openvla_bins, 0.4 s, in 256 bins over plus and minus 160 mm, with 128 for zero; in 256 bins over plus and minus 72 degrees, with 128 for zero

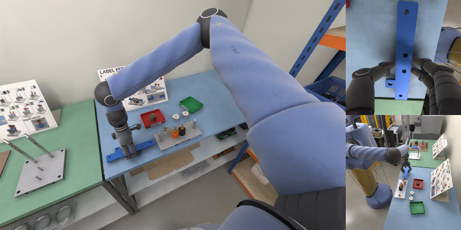R -229 183 736, 0 72 69, 43 63 -65, 39, tips 0 -31 177, 15 31 178, -15 31 178. Base. Camera 674, 0 -72 -70

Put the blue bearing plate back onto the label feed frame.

128 129 129 128 128 128 34 128 139 125 128 119 126 128 118 127 128 128 128
